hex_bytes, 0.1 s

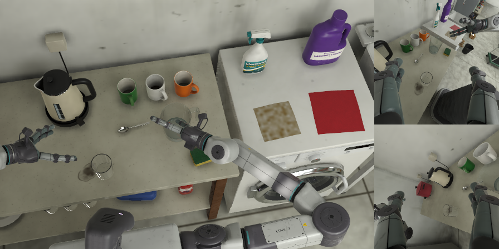R -55 1335 663, -77 28 57, 49 83 27, 126, tips 0 -75 146, 12 74 147, -12 74 147. L -387 1272 554, 72 54 44, 62 -21 -75, 126, tips 0 75 145, 12 -74 147, -12 -74 147. Camera 1663, 1 90 44, 100 -1 0

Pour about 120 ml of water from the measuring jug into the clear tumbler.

7BB81E89F86583FA2B000800800800800800800800800800800800800800800800000800800800800800800800800800
